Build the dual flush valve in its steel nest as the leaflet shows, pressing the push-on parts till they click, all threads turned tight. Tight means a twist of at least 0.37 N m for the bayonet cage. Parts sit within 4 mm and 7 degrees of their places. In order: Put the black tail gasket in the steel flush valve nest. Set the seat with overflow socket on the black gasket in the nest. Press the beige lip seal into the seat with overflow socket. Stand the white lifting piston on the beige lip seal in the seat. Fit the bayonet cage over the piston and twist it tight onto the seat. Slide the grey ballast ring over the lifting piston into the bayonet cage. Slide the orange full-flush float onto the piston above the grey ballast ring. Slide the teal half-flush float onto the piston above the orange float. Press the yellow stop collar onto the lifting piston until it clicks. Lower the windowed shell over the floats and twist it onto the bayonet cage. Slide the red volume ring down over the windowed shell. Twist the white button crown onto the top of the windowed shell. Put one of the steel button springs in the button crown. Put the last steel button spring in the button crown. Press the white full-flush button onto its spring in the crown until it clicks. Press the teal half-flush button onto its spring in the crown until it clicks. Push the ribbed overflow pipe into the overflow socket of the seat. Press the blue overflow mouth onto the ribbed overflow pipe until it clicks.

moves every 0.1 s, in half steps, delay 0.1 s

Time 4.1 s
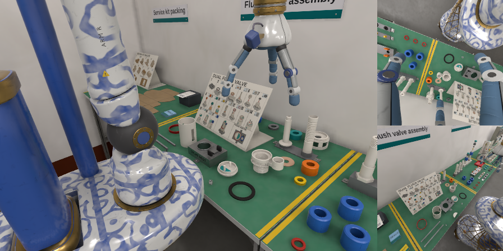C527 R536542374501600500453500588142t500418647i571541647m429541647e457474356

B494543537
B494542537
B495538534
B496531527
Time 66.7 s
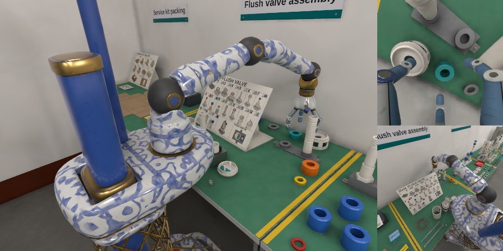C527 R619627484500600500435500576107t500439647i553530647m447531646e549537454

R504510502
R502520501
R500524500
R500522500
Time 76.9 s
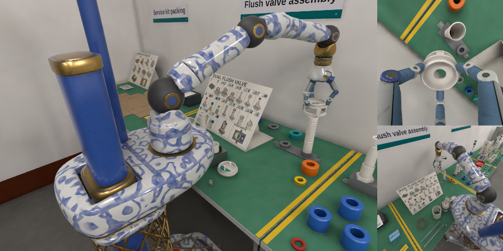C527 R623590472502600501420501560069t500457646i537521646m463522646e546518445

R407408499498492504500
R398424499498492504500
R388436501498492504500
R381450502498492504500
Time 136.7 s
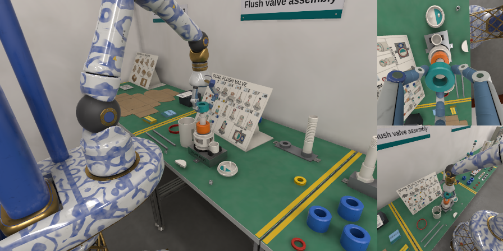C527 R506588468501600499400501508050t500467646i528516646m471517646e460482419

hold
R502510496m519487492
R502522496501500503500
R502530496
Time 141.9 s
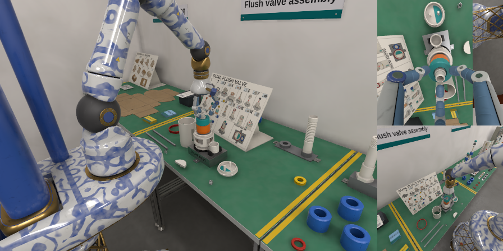C527 R507594467500600500400500508043t500469645i524514645m475515645e463484421

R583482438500514500500
R598504430500518500500
R599516428498522499500e545520499
R596524429498524499500e550526502
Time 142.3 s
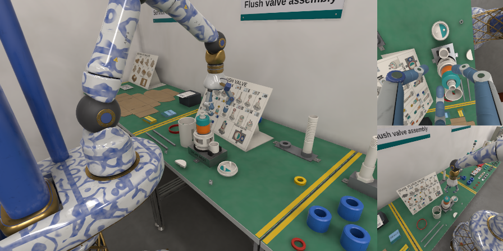C527 R522589456500600500401500517053t500465647i530518647m470517647e467484416

R597530431500526500500e558532499
R599536432501526498500
R598540434499526497500
R595544437499528497500
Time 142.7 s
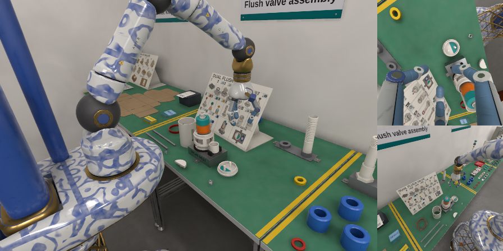C527 R543595442499600500406499535053t500465647i530518647m470517647e480491416

R594548439499528497500
R595554441501528498500
R593560445501526498500
R591566449499524497500
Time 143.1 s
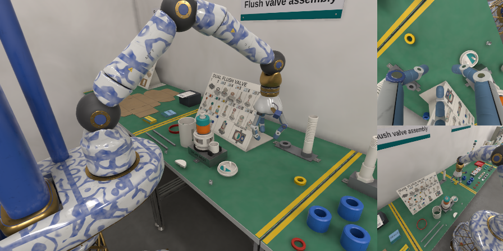C527 R563605428499600500415499553053t500465647i530518647m470517647e495503414

R588570451499522497500
R584578458501520498500
R578582462501518498500
R557578474
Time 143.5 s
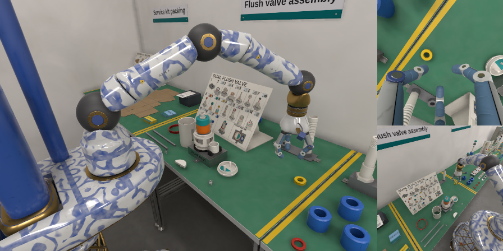C527 R582620418499600500425499566053t500465647i530518647m470517647e510524410

R536570486500504496500
R516550494
R504534500
R501518503
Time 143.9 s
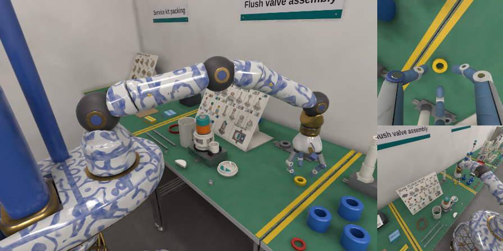C527 R591634414499600500429500570054t500465647i530518647m470517647e516542407

R501508503
hold
hold
R500500500
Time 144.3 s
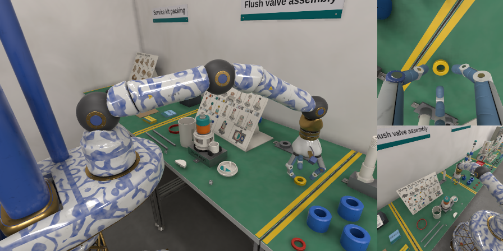C527 R591637414500600500428500570054t500465647i530518647m470517647e516544407

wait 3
R497504496
R496512494
R496522494502502501500
R497530496
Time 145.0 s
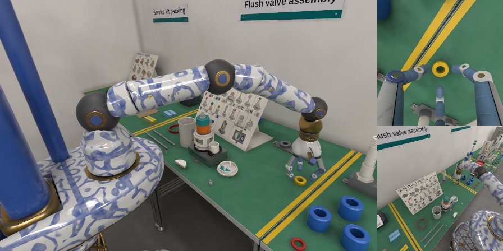C527 R591638413500600500428500570054t500465647i530518647m470517647e516544406

R501528498500500500500
R500522500
R498514499
R498508499
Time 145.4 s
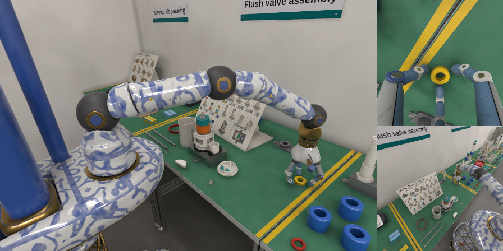C527 R591644413500600500429500570053t500465647i530518647m470517647e517548406

R500508500
hold
Rm499501500
hold
Rt500502500i498498500m502499500
R500506500t500504500i496497500m504498500
R500502500
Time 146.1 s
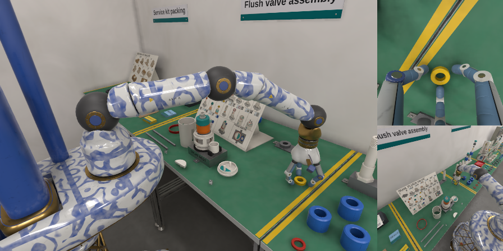C527 R591644413500600500429500570053t500465646i530518646m470517646e517549406

Rt500505500
Rt500505500i496497500m504498500
Ri496498500m504498500
Rt500505500i496498500m504498500
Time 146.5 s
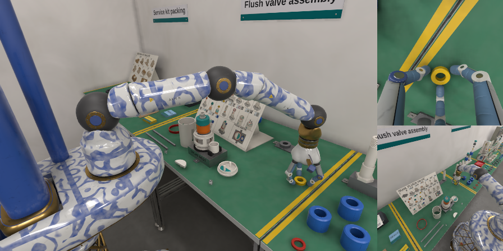C527 R591644413500600500429500570045t500469647i527515647m474515646e517548406

Rt500505500i496498500m504498500
Rt500506500i496498500m504498500
Rt500506499i496498500m504498500
Rt500507499i499500500m499500500
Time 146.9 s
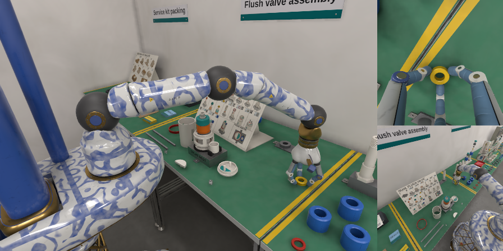C527 R591644412500600500429500570037t500472647i523513647m478513646e517548406

Rt500509497i490494496m509494496
Rt500520491i476486487m524486487
Rt500530483i465479474m536479474
Rt500531482i464479472m537479473
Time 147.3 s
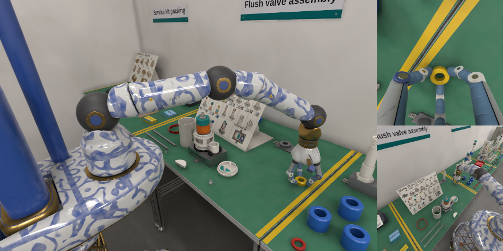C527 R591644413500600500429500570033t500475647i521512646m479512646e517548406

R497502501
Rm536479473
hold
hold
R499494502
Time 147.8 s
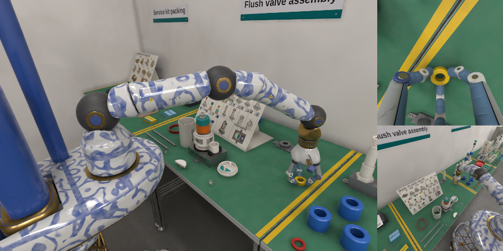C527 R591644413500600500429500570032t500476646i520513646m479512646e517548406

R499484502e497490505
R499466502e496476509
R495452502500498500500
R483432512500494500500
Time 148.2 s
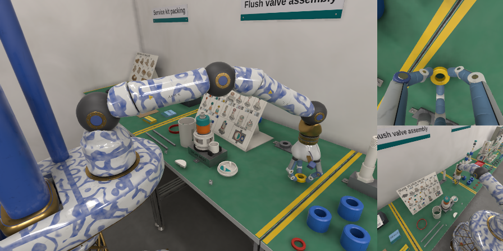C527 R590639413500600500429500570032t500476646i520513646m479512646e517546407

R469420523499488502500
R448412539499484502500
R431412551500478500500
R418418560502474501500
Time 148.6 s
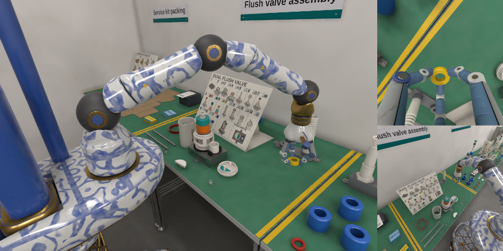C527 R582623419500600500422500563032t500476646i520513646m479512646e511528410

R411426564501472503500t500529484i465478473m537480472
R409436565499470502500
R403440567499468502500e429426523
R401444568501468503500e428434521
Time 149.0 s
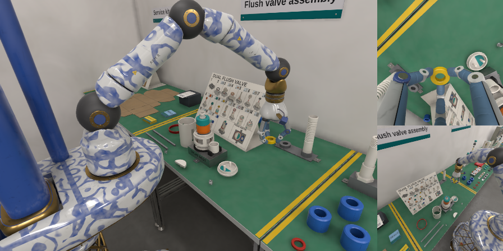C527 R564608432501600501411501545032t500476646i520512646m480513646e498506415

R401448568501470503500
R398452569499470502500
R395456570499470502500
R395460570501474503500
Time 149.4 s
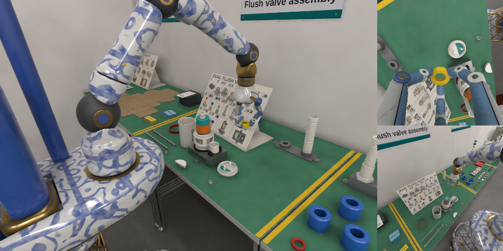C527 R542597446501600501403500525032t500476646i520512646m480513646e482493418

R396462568501478503500
R392466568499482502500
R393472566499486502500
R407482555
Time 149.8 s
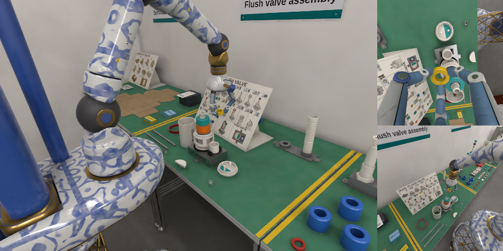C527 R520590461500600501400500510032t500476646i520512646m480513646e468485418

R428492543
R457504526
R478514514
R493514505i464479472
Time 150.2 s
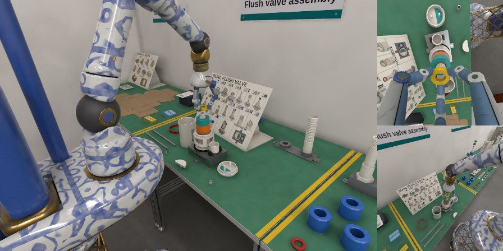C527 R507589468500600501400500508032t500476646i520512646m480513646e461482419

R499508502
hold
hold
hold
R502502496
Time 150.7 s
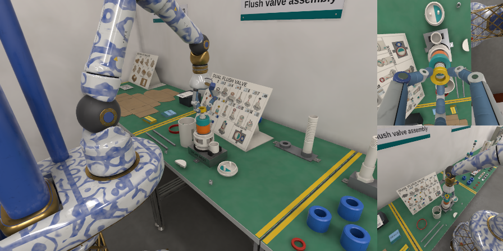C527 R506591469499600501400499508032t500476646i520512646m480513646e461483419

R503504495502500501500
R502508496
R501512498
R501514498
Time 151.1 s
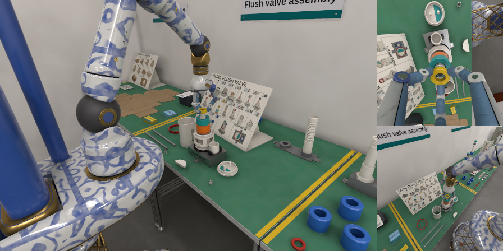C527 R506592468499600502400499508032t500476646i520512646m480513646e462483419

R501512498
R500508500
hold
R500504500
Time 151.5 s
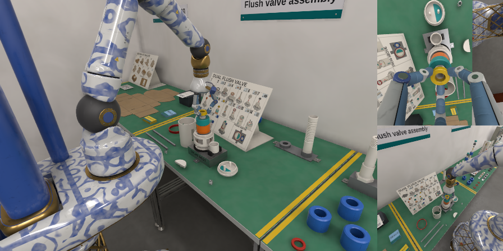C527 R506594468499600502400499508032t500476646i520512646m480513646e463483420

hold
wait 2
R500502500t500531482i460478467m539477467
R500506500t500532481i459477466m540477466
R501512498
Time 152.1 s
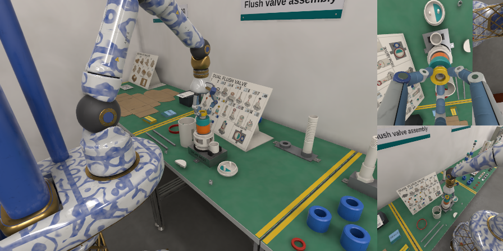C527 R507595468499600502400499508032t500476646i520512646m480513646e463484420

R501514498
R500514500
R498514499
R498518499
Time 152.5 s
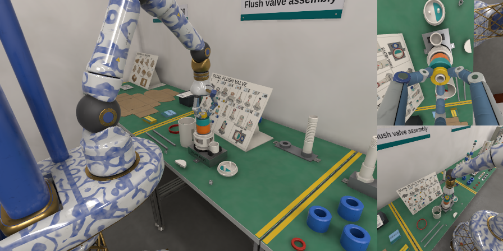C527 R507597468499600502400499508031t500477646i520513646m480513645e464484421

R498520499
R501520498t500533479i461476467m539476467
R501522498
hold
hold
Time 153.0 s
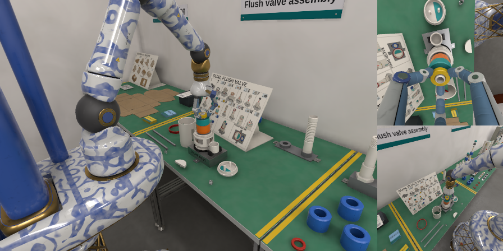C527 R507598468499600502400499508031t500477645i519513645m479513645e464485422

R498508499t500526487i469480479m532481479
R498500499t500509496i488492495m512493495
R501500498t500499500i500500501m501500500
R501500498i500501500m500501500
Rt500499500i501501500m499501500
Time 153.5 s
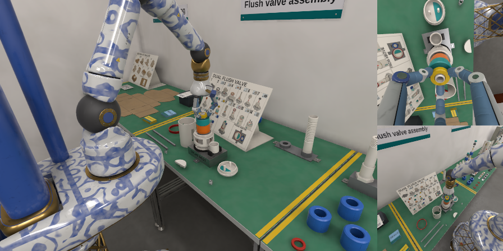C527 R507597468499600502400499508034t500475645i521513646m478513646e464485421

Rt500499500m499501500
Ri501500499
R498498499t500491500i509504500m493504500
R500492500t500485501i515507500m486508500
R500482500t500481501i518509501m483509500
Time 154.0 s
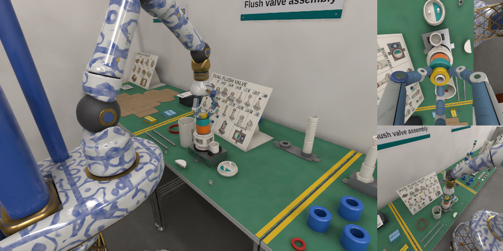C527 R507597468499600502400499508041t500472645i523515646m475515646e464484421

R498474504t500480501i517509501m483509501
R487466518t500482500i516509500m484508500
R473464538i511506500
R453484566500508500500e480504528
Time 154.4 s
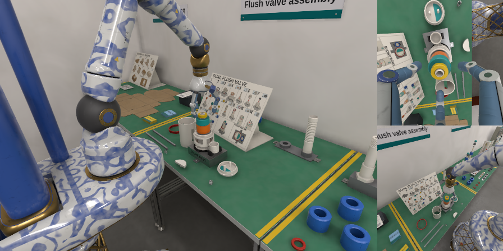C527 R505592469499600502400499508086t500448647i544526647m456526647e462483420

R439510586498516499500e482516551
R436540591496520498500m499501500
R442558583498520499500
R460566556500516500500
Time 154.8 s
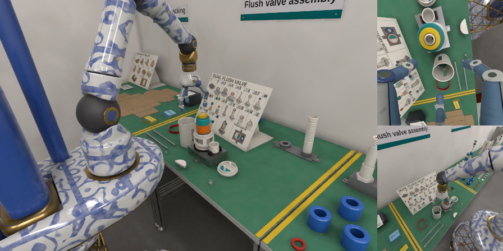C527 R494593486500600500402500518099t500442646i550529647m450529646e458486429

R476566531
R490552511
R496534503
R498518499500502500500
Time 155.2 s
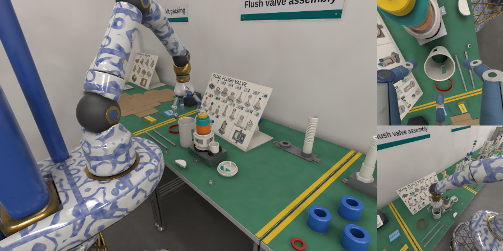C527 R488606494500600500403500525100t500442646i550529647m450529646e459493439

R500508500
hold
hold
hold
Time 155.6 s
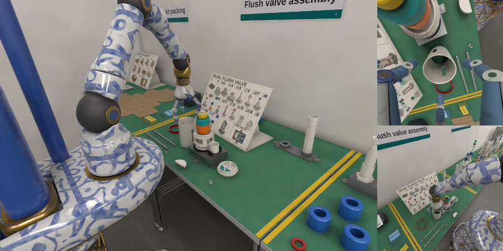C527 R488609494500600500403500526100t500442646i550529647m450529646e460494440

R501508498
R503520499503500499500
R502532501
R500540500
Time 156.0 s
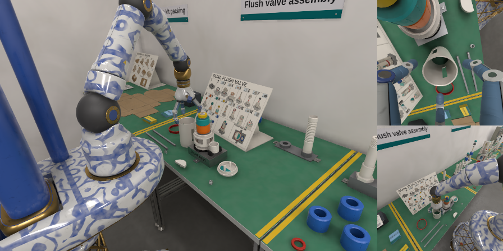C527 R488612494500600501403500525100t500442646i550529647m450529646e461494441

R500536500
R501528498
R500516500
R500510500
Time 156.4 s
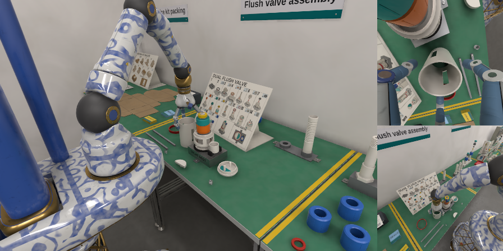C527 R488619494500600501403500525100t500442646i550529647m450529646e463498444

hold
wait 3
Rt500503500i498499500m503498500
Rt500506500i496498500m505497500
hold
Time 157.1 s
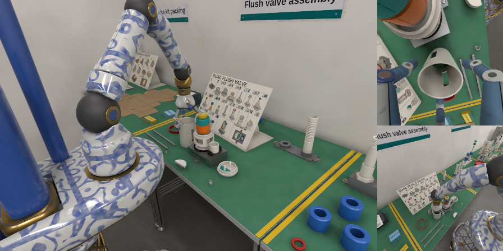C527 R488619494500600501403500525097t500443646i549529647m451528646e463499444

Ri496497500m505497500
Ri496497500m505497500
Ri496497500
Rt500505500i496498500m504497500
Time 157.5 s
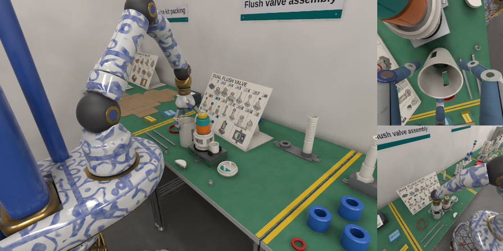C527 R488619494500600501403500525086t500448646i544525647m457525646e463498444

Ri496498500m504498500
Rt500505500i496498500m504498500
Rt500505500i499500500m500501500
Ri494497500m506497500
Rt500515498i480489496m520488496
Rt500525494i467481489m533481489
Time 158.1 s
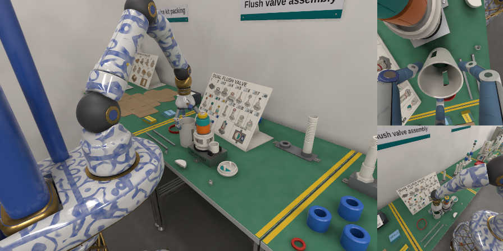C527 R488619494500600501403500525078t500454647i541524647m459524647e463498444

Rt500529492i464479486m536479486
Rt500528492
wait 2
R500492500
R500482500
R500466500500504500500
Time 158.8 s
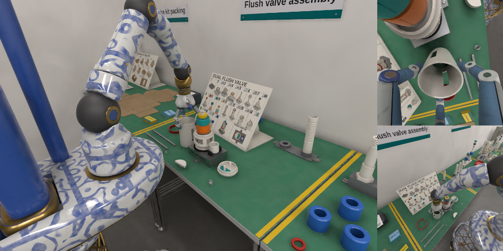C527 R488619494500600501403500525075t500455646i540523647m461523647e463498444

R500450500500512500500
R500428500500526500500
R500412500499540502500
R503402499497554501500e462466468
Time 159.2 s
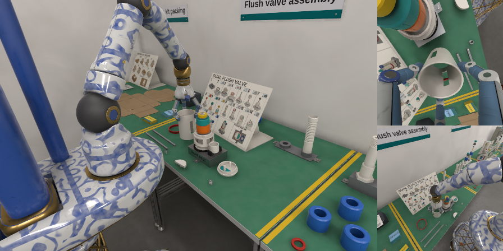C527 R488606494500600501408500538075t500455646i540523647m461523647e460493440

R504398495498562499500e462466468
R506400492500566500500e469470467
R511406487500566500500
R514412485497566501500
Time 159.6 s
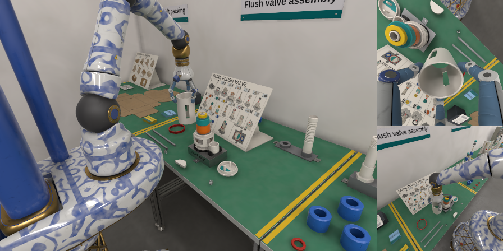C527 R489585493500600501434499575075t500455646i540523647m461523647e452486432

R518416477497566501500i464481486m536481485
R525420466500566500500
R533426454500566500500
R544440437498566499500
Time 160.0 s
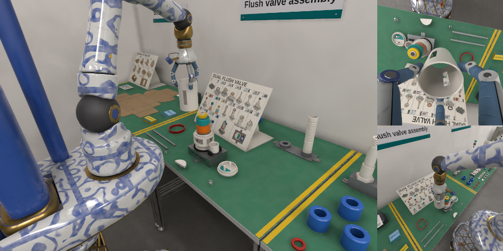C527 R494568487500600501477499597075t500455646i540523647m461523646e449481425

R552458425498566499500
R551484427499554502500
R543504439500538500500
R527520462498522499500
